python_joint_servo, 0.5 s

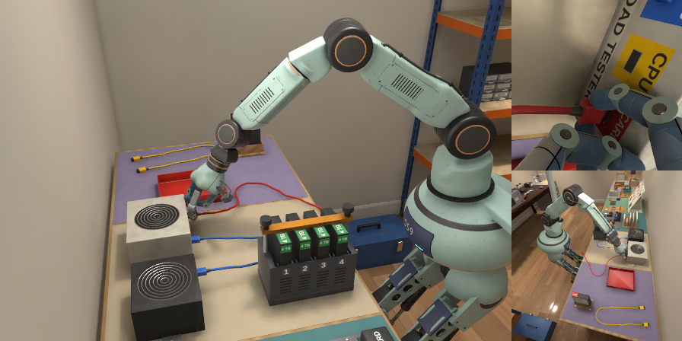R joints 13 40 87 37 17 -40, 653 -126 57, 51 3 -86, 86 -11 51, 25, tips 0 28 102, 18 -8 141, -11 -6 138. Torso joints 239. Base. Camera 689 898 757, -18 -85 -49, -98 22 -2
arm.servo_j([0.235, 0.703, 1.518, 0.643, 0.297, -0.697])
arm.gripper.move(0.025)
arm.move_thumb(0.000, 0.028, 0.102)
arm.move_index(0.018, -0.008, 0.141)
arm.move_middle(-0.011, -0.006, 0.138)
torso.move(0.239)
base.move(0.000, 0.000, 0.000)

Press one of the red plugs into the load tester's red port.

arm.servo_j([0.227, 0.713, 1.499, 0.613, 0.296, -0.658])
arm.gripper.move(0.010)
arm.move_index(-0.004, -0.003, 0.134)
arm.move_middle(0.012, -0.007, 0.123)
